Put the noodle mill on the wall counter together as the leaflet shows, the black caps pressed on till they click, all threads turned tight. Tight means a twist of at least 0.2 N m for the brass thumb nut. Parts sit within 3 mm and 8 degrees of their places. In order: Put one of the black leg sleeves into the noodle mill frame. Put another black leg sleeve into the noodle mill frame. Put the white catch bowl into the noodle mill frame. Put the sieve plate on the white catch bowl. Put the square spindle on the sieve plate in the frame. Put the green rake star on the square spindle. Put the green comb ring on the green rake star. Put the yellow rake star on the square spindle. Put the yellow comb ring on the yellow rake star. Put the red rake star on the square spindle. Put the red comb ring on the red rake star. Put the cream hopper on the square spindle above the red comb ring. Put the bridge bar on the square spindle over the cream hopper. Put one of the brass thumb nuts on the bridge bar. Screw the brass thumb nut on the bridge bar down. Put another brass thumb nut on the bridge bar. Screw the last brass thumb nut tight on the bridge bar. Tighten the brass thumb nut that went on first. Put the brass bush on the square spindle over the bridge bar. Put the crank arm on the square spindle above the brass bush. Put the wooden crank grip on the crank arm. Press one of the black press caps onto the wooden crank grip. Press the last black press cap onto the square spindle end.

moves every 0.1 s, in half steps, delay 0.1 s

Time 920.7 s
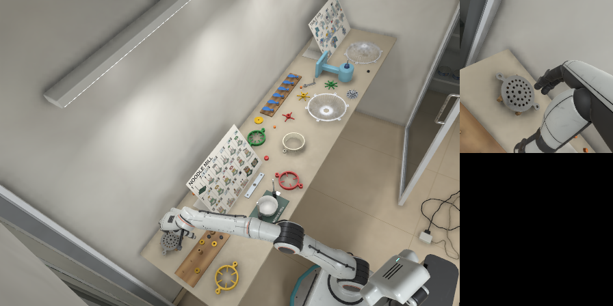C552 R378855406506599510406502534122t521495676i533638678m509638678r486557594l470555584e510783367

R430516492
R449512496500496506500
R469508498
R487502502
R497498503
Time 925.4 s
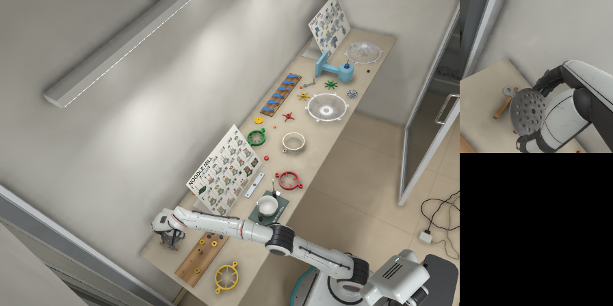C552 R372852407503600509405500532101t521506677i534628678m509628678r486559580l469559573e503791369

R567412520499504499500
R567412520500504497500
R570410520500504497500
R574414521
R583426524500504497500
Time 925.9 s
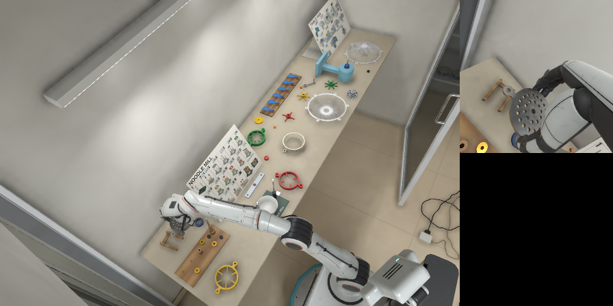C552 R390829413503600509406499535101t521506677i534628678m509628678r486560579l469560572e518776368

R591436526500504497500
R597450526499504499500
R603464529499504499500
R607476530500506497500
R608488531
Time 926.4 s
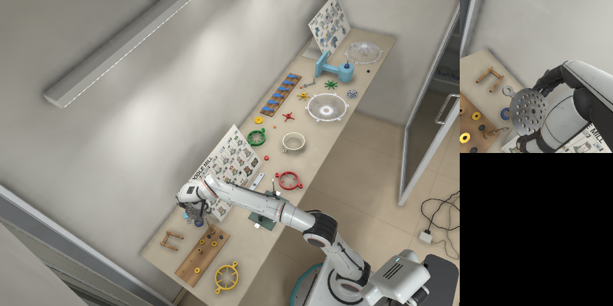C552 R414814420503600509407499538101t521506677i534628678m509628678r486560579l469560572e538764365

R608496531500504497500
R608500531500506497500
R610500530500506497500
R610504530500504497500
R607506530500504497500
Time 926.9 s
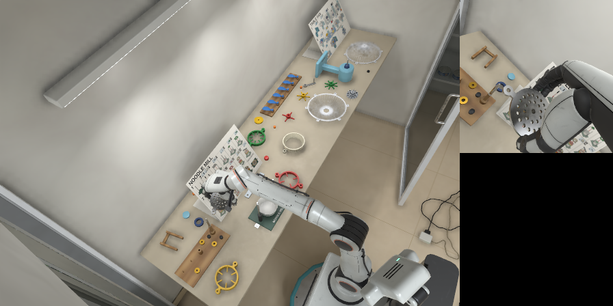C552 R443813429503600509409499542101t521506677i534628678m509628678r486560579l469560572e559757358

R608510531500504497500
R608512531500506497500
R604514530
R603514529500504497500
R598516527500504497500
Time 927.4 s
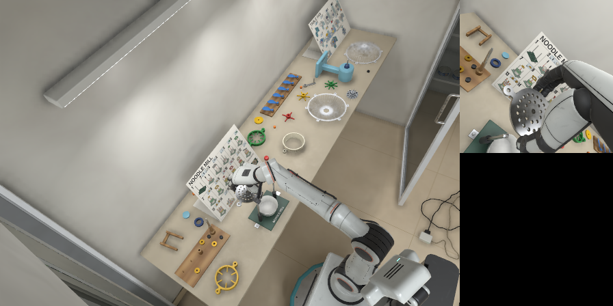C552 R471816437503600509411499546101t521506677i534628678m509628678r486560579l469560572e573756348

R581518522500504497500
R546524513
R520526508498502496500
R506516503
hold
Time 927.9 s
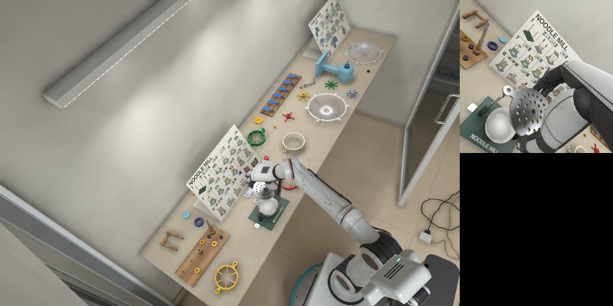C552 R488822442504600509412499548101t521506677i534628678m509628678r486560579l469560572e577756342

hold
hold
hold
R500500500
R499500499
hold
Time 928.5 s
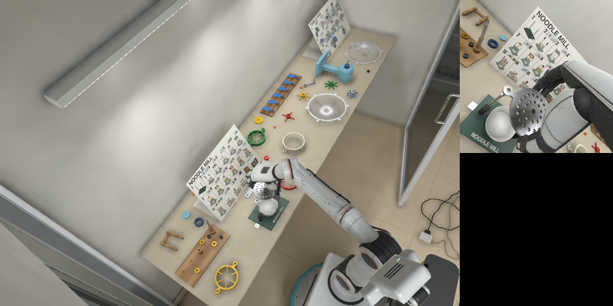C552 R488823442505600509412500548101t521506677i534628678m509628678r486560579l469560572e577756342

R500498500
hold
hold
R501504499
R503512500501500501500
R503516500
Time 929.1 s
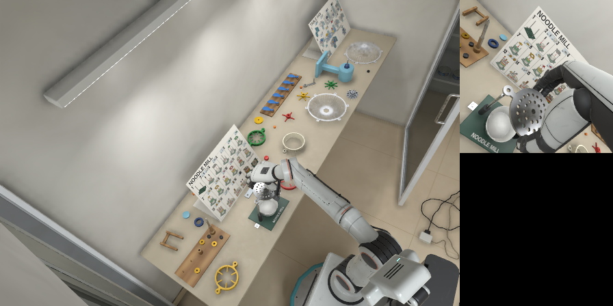C552 R488824442505599509412500548101t521506677i534628678m509628678r486560579l469560572e577756342

R503516497
R501514499
R501516499
R500516500
R500514500
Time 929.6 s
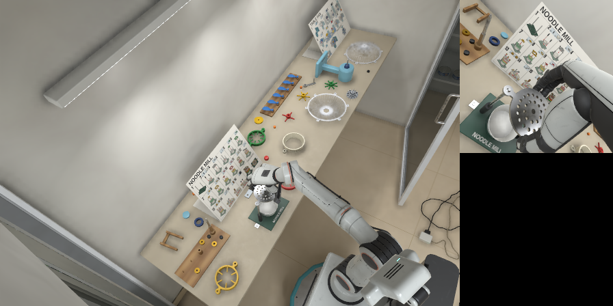C552 R488829442505599509412500548101t521506677i534627678m509628678r486560579l469560572e577756342

hold
R501502499
hold
hold
R500512500
R501530501t502518500m500492499r500501500
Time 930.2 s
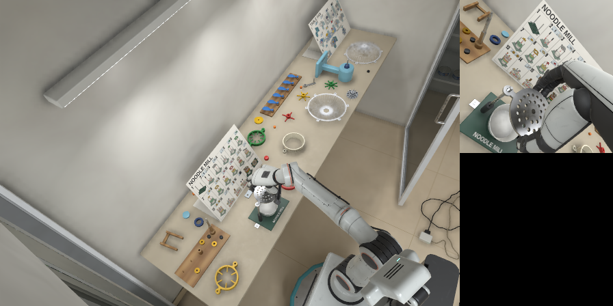C552 R488831442505599509412500548101t521506677i534627678m509628678r486560579l469560572e577756342

R501552499
R501566499
R500576500
R500576500
R501560499
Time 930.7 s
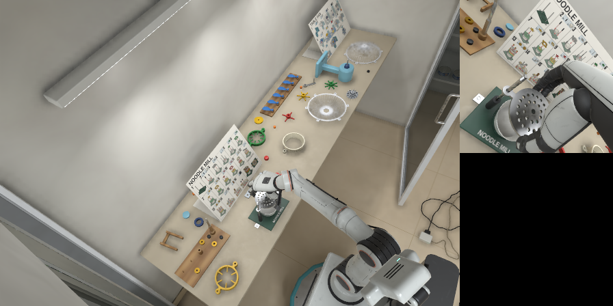C552 R488846442505599509412500548101t522505677i534627678m509628678r486561579l469560572e575756345

R501544499
R501528499
R501516499
R501506499
R501502499t500514500i499493500m500494499
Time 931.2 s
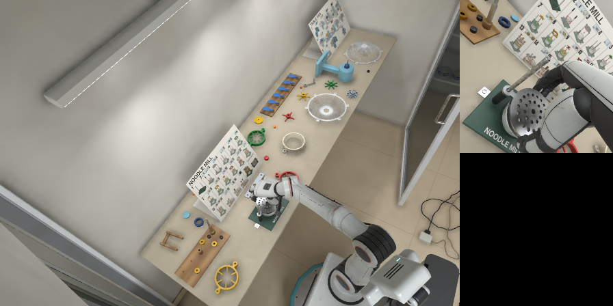C552 R488857442505599509412500548101t522505677i534627678m509628678r486561579l469560572e573756348

Rt500505500i500498500m500498500
Rt500499500i500501500m500501500
Rt500499500i500501500m500501500
Rt500498500i500502500m500502500
R501500501t501498500i500502500m500502500
Rt501494500i500506500m500506500r500499502l500499502
Rt500491500i500509500m500509500
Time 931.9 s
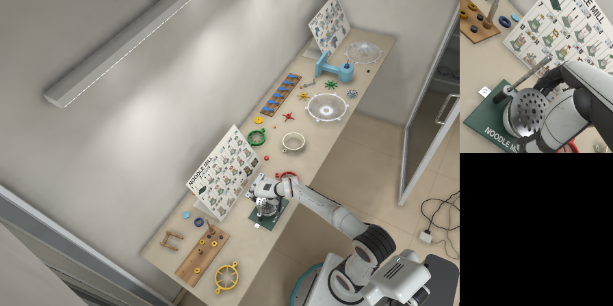C552 R488858442505599509412500548106t522502677i534630678m509630678r486561579l469560572e573756348

Rr500497508l501497507
Rr500498506l501499504
Rl501498507
Rr500500503l501499506
hold
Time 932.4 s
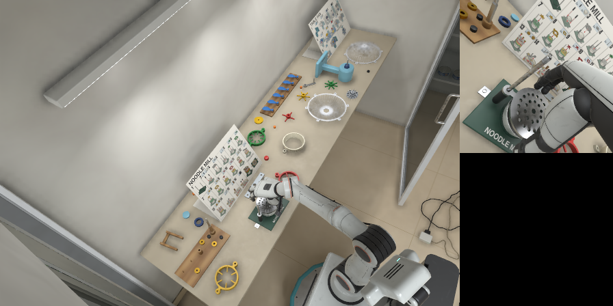C552 R488858442505599509412500548124t522493677i534639678m509639678r486558587l469557579e573756348

Rr500500503
Rr500500503l500500501
R500496500
R500482500r500500503
R501464499r500499502l501500501
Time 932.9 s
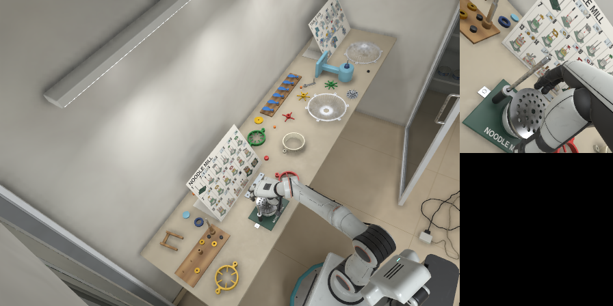C552 R488857442505599509412500548124t522493677i534639678m509639678r486558592l469556584e573756348

R501442499
R500424500
R500414500
R500414500
R500414500
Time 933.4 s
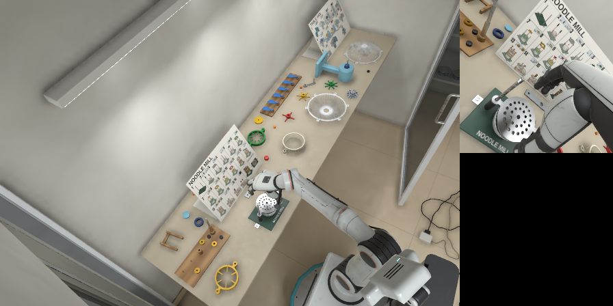C552 R488839442504599510412499548124t522493677i534639678m509639678r486557594l470556585e576756343

R500420500
R500436500
R501460501
R501480501
hold
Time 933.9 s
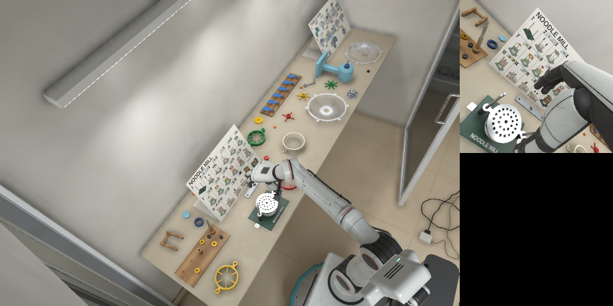C552 R488822442504599509412499548124t522493677i534639678m509639678r486557594l470556585e577756342

R500500500
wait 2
Rt499499500i498502500m499491500
Rt500496500i495505500m498464490
Rt500493499i491506499m498433462
Rt500493499i491505499m500437439
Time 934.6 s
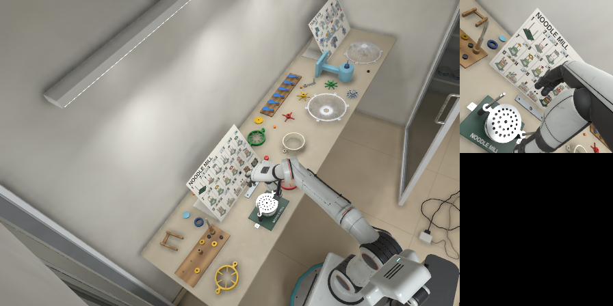C552 R488822442505599509412500548120t521492677i531642678m508625676r486557594l470556585e577756342

Rt500495499i497503499m499464447
Ri497503499m500492470
Ri497502499m502497490
Rm501499493
Ri498500500
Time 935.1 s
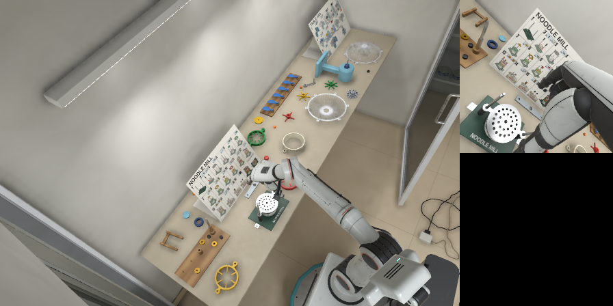C552 R488822442505599509412500548100t521484675i523648676m508563610r486557594l470556585e577756342

hold
hold
R490498493499500501500t500503501i500497501
R477496484494502503500t500508502i500492502
R455498471490504504500t500511501i500489501
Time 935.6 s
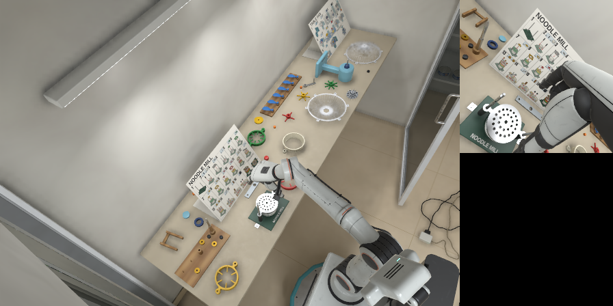C552 R487822442504600509412500548099t521485675i521648676m509562605r486557594l470556585e577756342

R440498462487506507500t500511501i500489501
R428500454486506509500t500510500i500489500
R421500450486508512500t500510500i500488500
R417504451485508513500t500510500i500489500
R415512455483508512500t500510500i500489500
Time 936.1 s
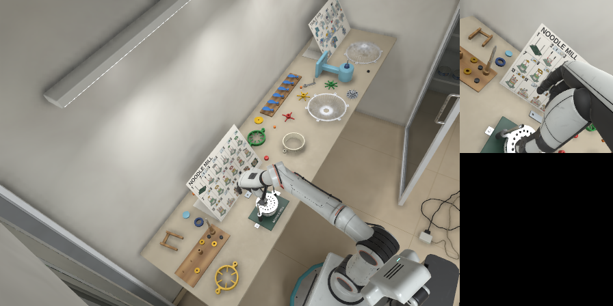C552 R470822430498600497415500553072t522502677i522629678m509562605r486557594l470556585e575756346

R414522462482508513500t500510500i500488500
R413530470483508515500t500509500i500488500
R415540479485508513500t500509500i500488500
R416550489485508513500t500509500i500488500
R421560499486508514500t500509500i500488500
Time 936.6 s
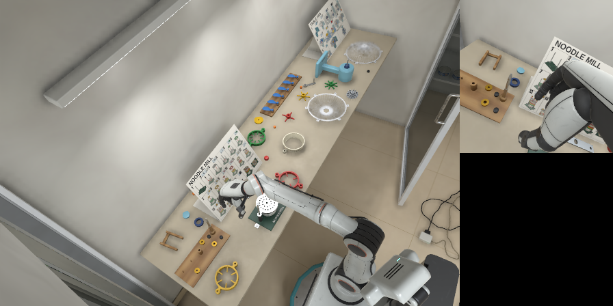C552 R446828420488598483419501559048t522517677i522610678m509562605r486557594l470556585e566756354

R428562506488508513500t500510500i500488500
R434560509489506512500t500510500i500489500
R445554508492506512500t500511500i500494500
R462538508493506510500t500512500i500496500
R478522506t500503499i500495499l500500499
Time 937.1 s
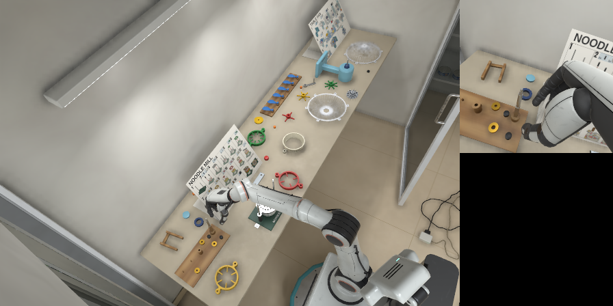C552 R426844419479594472423502563024t522532677i522593678m509561605r486557594l470556585e551759364

R490510504t500510497i501486496m500500497r500501497l500500497
Rt499504500i499499500m500500501r499500500l500499500
Rt500507499i500496499m500500499r500500499l500500499
Rt501513497i501490497m500501497r500500497l500501497
Rt500499500i499502500m500501501r500500501l500500501
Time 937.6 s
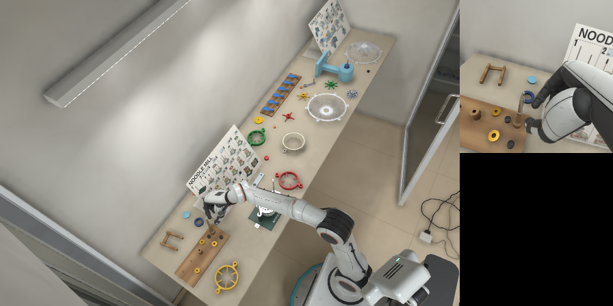C552 R422847420476593471424501565010t521543676i522587677m509561605r486557593l470555584e548760366

Ri499509502
Ri498511503m500500503l500500502
Rt500497501l501500501
hold
R501496499499500501500i500501500m499499500
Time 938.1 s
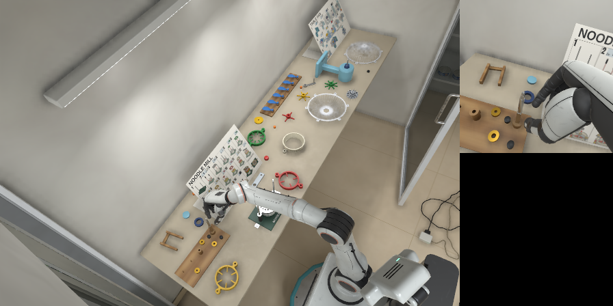C552 R422847420476593471424501565013t521542676i522590678m509562605r486557594l470555585e548760366

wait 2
R503498500i500501500
hold
R501504496i500501500
R494512489i500501500m499500500
R488522480501498501500i501501500
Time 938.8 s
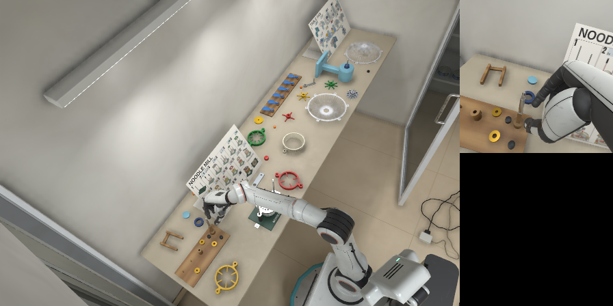C552 R422848419476592470424501565013t521542676i522590678m508562606r486557594l470555585e548760366

R484530476
R487534479m499500499
R493528487
R497516494i500501500m499500500
Ri501501500
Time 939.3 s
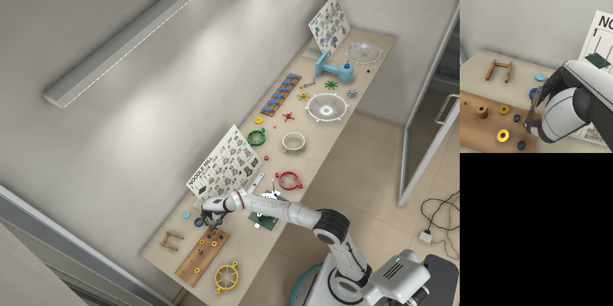C552 R418856415476592471423500564013t521542676i524590678m507562606r486557594l470555585e545761366

hold
R503498500i501501500
Rt500505500i500499500
Rm499500499
hold
Rt500504500i500499500
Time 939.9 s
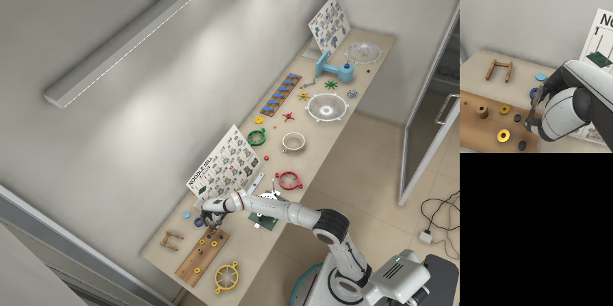C552 R418856415475592471423500564009t521545676i525590678m506562606r486557594l470555585e545762367

Rt500504500i500499500
Rm499500500
Rt500504500i501499500
Rt500504500i501499500
Rm499500500
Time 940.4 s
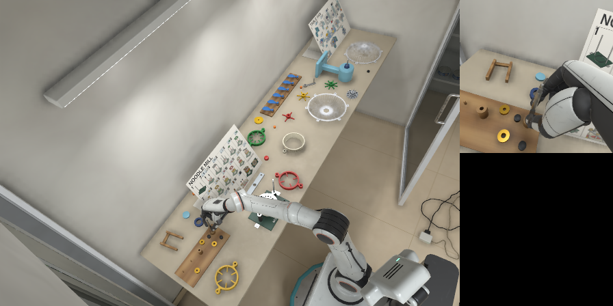C552 R418856415475592471423500564003t522551676i526588678m505562605r486557594l470555585e545762367

Rt500504500
Rt500504500i500504500m499500500
hold
Rt499504500i500504500m499500500
Rt499500499i500503500m498499500
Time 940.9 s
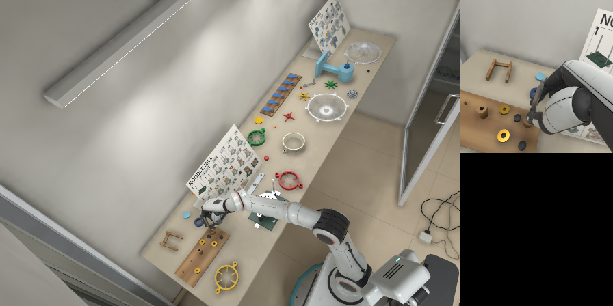C552 R418856415475592471423500564000t522556677i527590678m504562605r486557594l470555585e545762367

Rt500504498i501498499m498499498r500500498l500500498
Rt501507497i502494498m498499495r500500496l501500496
Rt501509497i502492498r500500496
Rm499499495r500500496l501501496
Ri499495499m501500495r500500496l501501496
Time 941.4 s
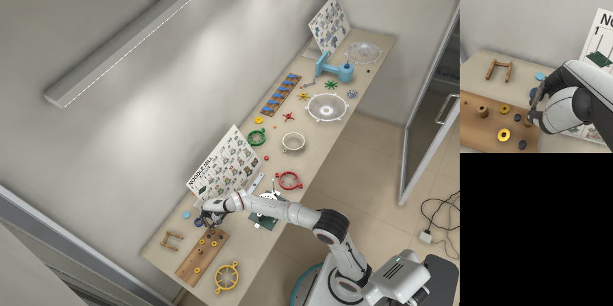C552 R418856415476592471423500564000t521560675i530588676m502561601r486557590l470555581e545762367

Ri497495499m502500495r500501496
Rt502506498i497495499m503500495r500501496l500501497
Ri497495498m503500496r500501496l500501497
Rm503500496r500501496l500501497
Ri498495498m502501496r500501496l500501497
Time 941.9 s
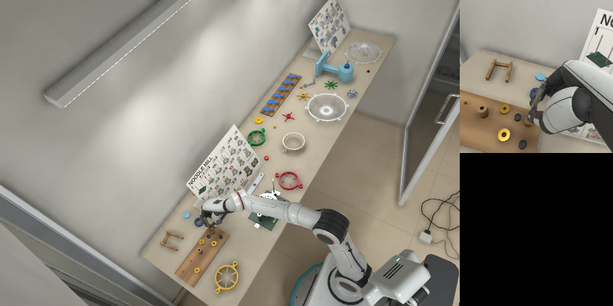C552 R418856415475592471423500564000t520560675i527587677m505561594r486558584l470557576e545762367

hold
Rt501503499i500497499m499500500r500501500
Rt500501500i502500500m498499502r500499502l500499502
Rt500499500i502501500
Rt500498500i501502500
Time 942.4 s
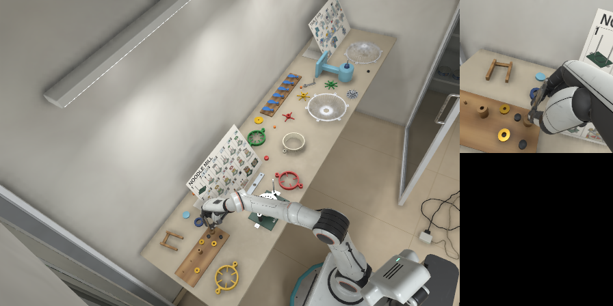C552 R418856415475592471423500564000t520559675i526588676m506561591r486558582l469558574e545762367

Rt500498500i500502500m501500501
Rt500498500
Rt500495500i498502500m501500503r500500502l501500502
Ri498500500
Rt501493501i498500501m501500504r500499503l501500502
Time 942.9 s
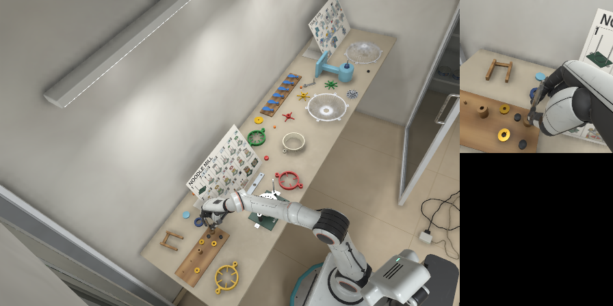C552 R418856415475592471423500564000t520556675i526591677m507561593r486557583l469557576e545762367

Rt501490501m501500503r499500504l500500502
Rt501491501i498500501m501500503r499501505l500500504
Rt500493501m501500503r499501505l500500504
Ri498499500m501500503r500500503
Rt500498500m501500503r500500503l500500502
